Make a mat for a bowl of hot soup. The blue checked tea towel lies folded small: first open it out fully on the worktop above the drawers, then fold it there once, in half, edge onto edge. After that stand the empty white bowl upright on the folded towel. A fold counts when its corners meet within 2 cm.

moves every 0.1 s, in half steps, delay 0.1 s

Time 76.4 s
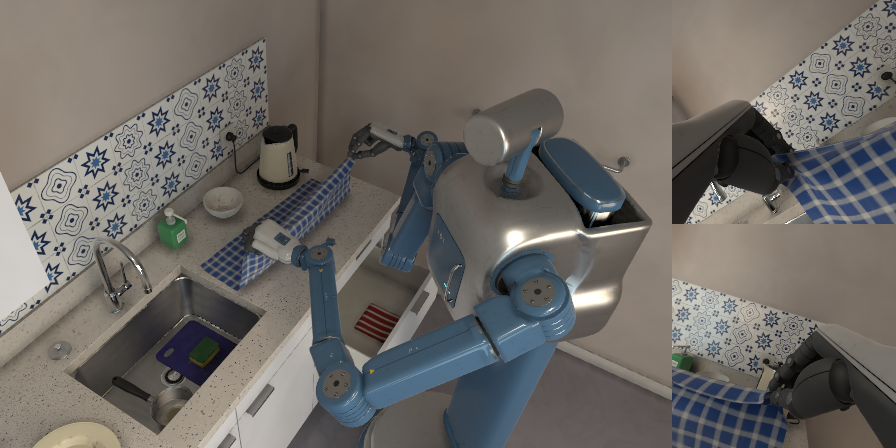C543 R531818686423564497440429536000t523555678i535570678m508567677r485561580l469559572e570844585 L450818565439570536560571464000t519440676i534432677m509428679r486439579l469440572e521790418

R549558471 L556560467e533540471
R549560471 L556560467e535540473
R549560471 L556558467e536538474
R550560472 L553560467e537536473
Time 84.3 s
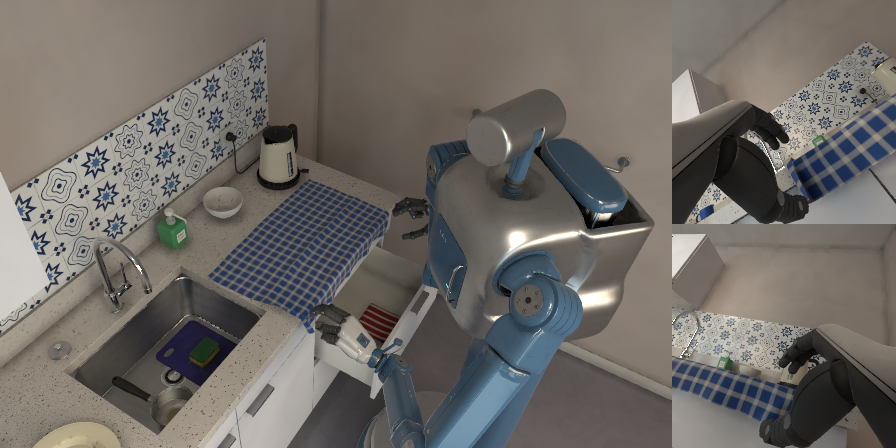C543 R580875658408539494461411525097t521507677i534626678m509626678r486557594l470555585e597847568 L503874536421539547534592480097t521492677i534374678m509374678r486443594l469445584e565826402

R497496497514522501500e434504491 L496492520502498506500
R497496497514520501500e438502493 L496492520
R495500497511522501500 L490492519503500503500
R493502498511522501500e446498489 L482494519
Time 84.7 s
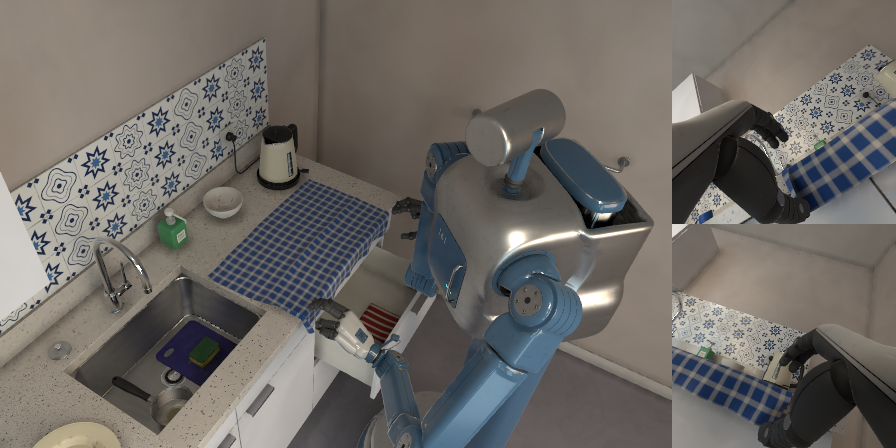C543 R578874659409538516466409522099t521506677i534627678m509627678r486557594l470555585e584847565 L501872541419535548531594482099t521494677i534373678m509373678r486443594l469445584e564827407

R495506497514522501500 L475498517
R492506499514524501500 L472498516
R492508499513522502500 L472496514
R492508499511520501500e473496475 L474496507
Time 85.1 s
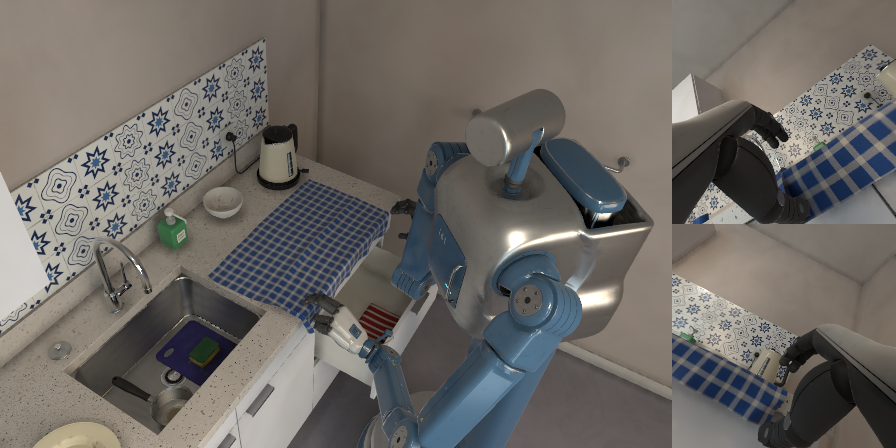C543 R577876660413536533469407519099t521506677i534627678m509627678r486557594l470555585e574846561 L495872545419535548530594483099t521494677i534373678m509373678r486443594l469445584e561827411

R494506500507512499500e487498482 L478498490
R496504501503504500500 L482498476
R495504504 L484498466
R497504505 L484498466
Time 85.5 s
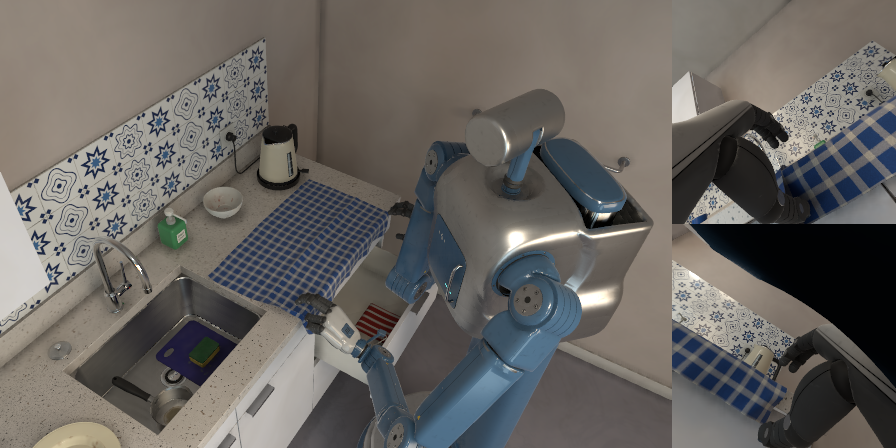C543 R575878661415534540471406517099t521506677i534627678m509627678r486557594l470555585e573846559 L490872541419535548530594482099t521494677i534373678m509373678r486443594l469445584e559825409

R497504505 L483498465
R495504504 L483498468
R495506504 L484498466
R495504504 L488500468
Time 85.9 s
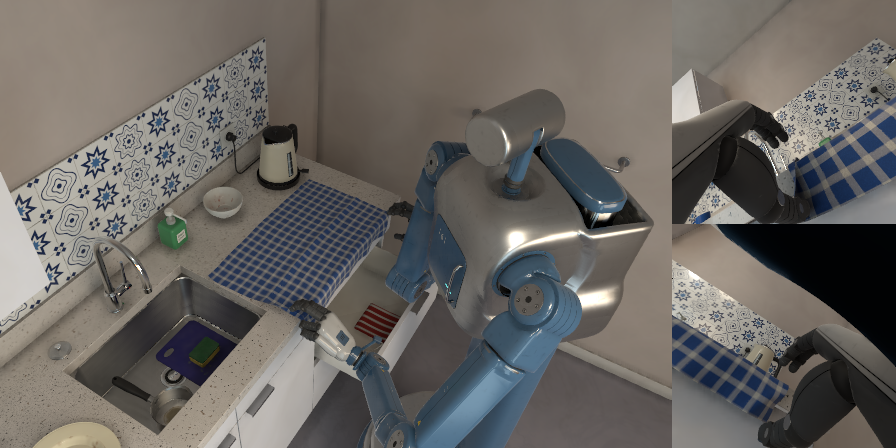C543 R574879662415534540471406517099t521506677i534627678m509627678r486557594l470555585e573846560 L486872535420535548530594482099t521494677i534373678m509373678r486443594l469445584e559823404

R498502501e492498507 L508510472
R500500500e490498506 L530522479
L543528492
L543528507e516518518
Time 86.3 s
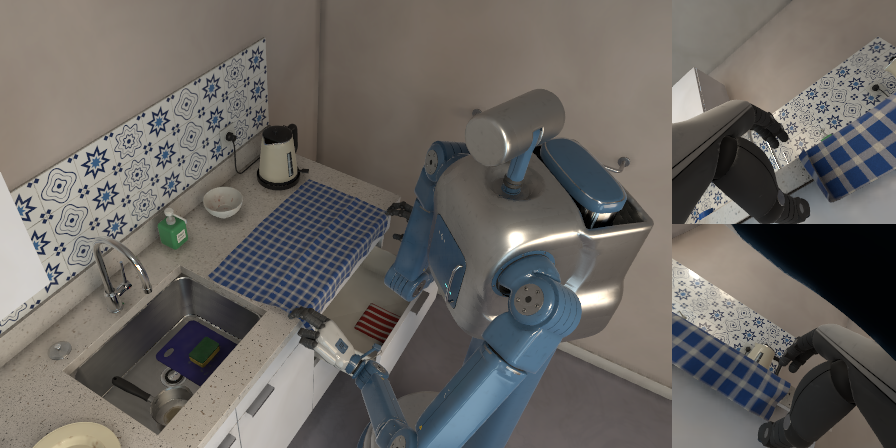C543 R573880662415534540471406517099t521506677i534627678m509627678r486557594l470555585e572846562 L490876530420535548530594482100t521494677i534373678m509373678r486443594l469445584e561824401

L538524520e511518528
L528520523
L515510514
L507502505500500500500
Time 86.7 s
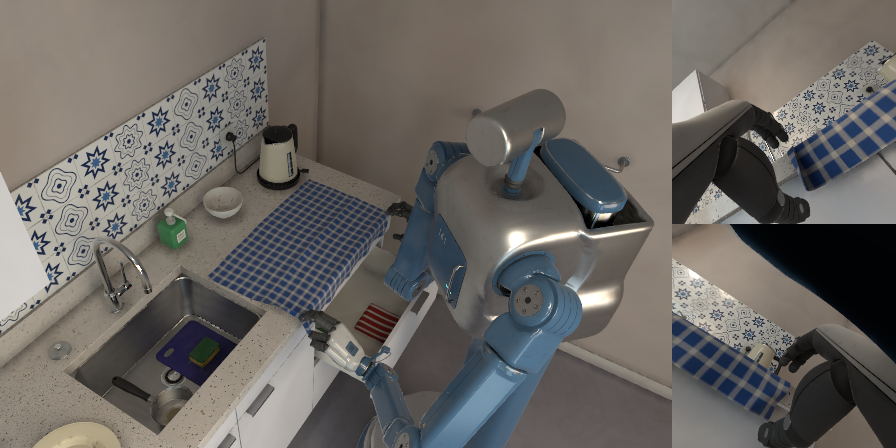C543 R573880663415534540470406517099t521506677i534627678m509627678r486557594l470555585e572846562 L496881534419535548530594483100t521494677i534373678m509373678r486443594l469445584e564827406

hold
hold
hold
hold
